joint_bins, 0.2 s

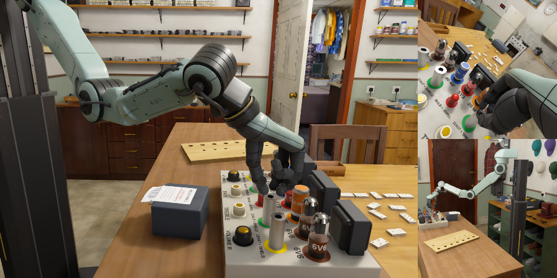R joints 17 42 68 32 -86 -50, 780 -91 141, 4 3 -100, 79 61 5, 9, tips 20 41 149, 31 68 150, 8 71 150, -13 48 80. Torso joints 720. Base. Camera 863 -609 388, -38 88 -29, 92 40 1

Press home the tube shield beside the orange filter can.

128 128 128 128 128 128 0 128 130 128 128 125 128 128 125 128 128 128 128 128 128 128 128
